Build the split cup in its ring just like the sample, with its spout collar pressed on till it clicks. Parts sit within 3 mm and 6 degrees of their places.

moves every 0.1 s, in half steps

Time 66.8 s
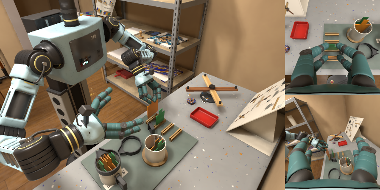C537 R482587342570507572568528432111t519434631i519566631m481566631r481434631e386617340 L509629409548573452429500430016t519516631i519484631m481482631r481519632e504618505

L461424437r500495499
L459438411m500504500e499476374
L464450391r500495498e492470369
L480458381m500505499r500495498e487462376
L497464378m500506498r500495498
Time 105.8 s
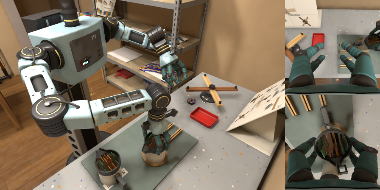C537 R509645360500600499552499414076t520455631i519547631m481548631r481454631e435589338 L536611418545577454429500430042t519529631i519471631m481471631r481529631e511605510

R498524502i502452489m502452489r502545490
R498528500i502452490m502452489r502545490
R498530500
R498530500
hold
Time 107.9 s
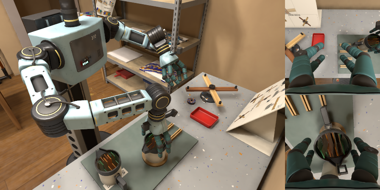C537 R509645360500600499552500414103t519440631i519560631m481559631r481440631e435589338 L536611417545577454429500430042t519529631i519471631m481471631r481529631e511605510

R498476502
R494452501500502498500
R476432496503510492500
R457424491508522485500
R431432485512532478500
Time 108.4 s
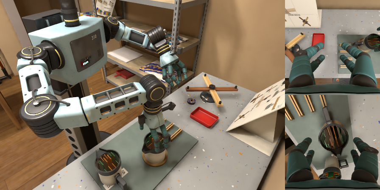C537 R505635360505600501546499411102t519441631i519559631m481559631r481441631e431586335 L537611418545577454429500430042t519529631i519471631m481471631r481529631e511605510

R412444480512536474500
R398456478513538472500
R396460480511538471500
R400466482510536473500
R409468486508532477500
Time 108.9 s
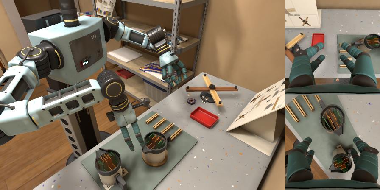C537 R486626355526596505521499402102t519441631i519559631m481559631r481441631e404583327 L536611417545577454429500430042t519529631i519471631m481471631r481529631e511605510

R423474488505526483500
R439478490504518488500
R460484494
hold
R492496501500502500500
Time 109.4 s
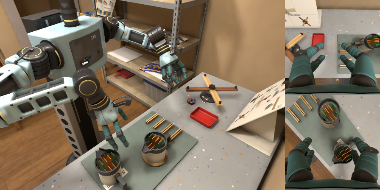C537 R477622353534594504511500401102t519441631i519559631m481559631r481441631e387579327 L536611417545577454429500430042t519529631i519471631m481471631r481529631e511605510

hold
R498500502
hold
hold
hold
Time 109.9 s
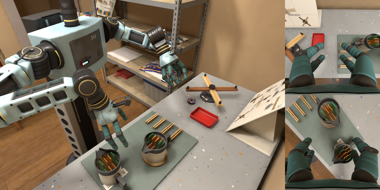C537 R477622353534594503511500401102t519441631i519559631m481559631r481441631e386579327 L536611417545577454429500430042t519529631i519471631m481471631r481529631e511605510

hold
hold
hold
hold
hold
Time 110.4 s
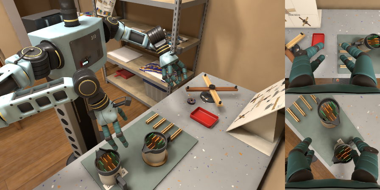C537 R477622353533594503511500401102t519441631i519559631m481559631r481441631e386579327 L536611417545577454429500430042t519529631i519471631m481471631r481529631e511605510

done
